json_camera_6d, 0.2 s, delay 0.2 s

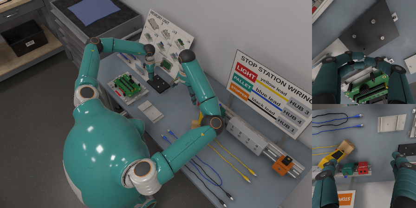R 140 -55 1215, 4 60 80, -61 -62 49, 126, tips 0 -75 146, 12 74 147, -12 74 147. L -29 -163 1565, 4 60 80, 2 80 -60, 0, tips 0 9 129, 12 -8 131, -12 -5 129. Base. Camera 1206, -4 -60 -80
{"right": {"position": [0.140, -0.055, 1.215], "rotation": [-0.794, 0.506, -0.336, -0.607, -0.623, 0.494], "gripper": 0.126, "thumb": [0.000, -0.075, 0.146], "index": [0.012, 0.074, 0.147], "middle": [-0.012, 0.074, 0.147]}, "left": {"position": [-0.029, -0.163, 1.565], "rotation": [0.999, -0.046, -0.021, 0.024, 0.802, -0.597], "gripper": 0.000, "thumb": [0.000, 0.009, 0.129], "index": [0.012, -0.008, 0.131], "middle": [-0.012, -0.005, 0.129]}, "base": [0.000, 0.000, 0.000]}

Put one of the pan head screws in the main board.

{"right": {"position": [0.140, -0.055, 1.215], "rotation": [-0.794, 0.506, -0.337, -0.607, -0.623, 0.493], "gripper": 0.126, "thumb": [0.000, -0.075, 0.146], "index": [0.012, 0.074, 0.147], "middle": [-0.012, 0.074, 0.147]}, "left": {"position": [-0.096, -0.178, 1.548], "rotation": [0.996, 0.030, -0.079, -0.070, 0.804, -0.591], "gripper": 0.000, "thumb": [0.000, 0.007, 0.128], "index": [0.012, -0.005, 0.129], "middle": [-0.012, -0.005, 0.129]}, "base": [0.000, 0.000, 0.000]}
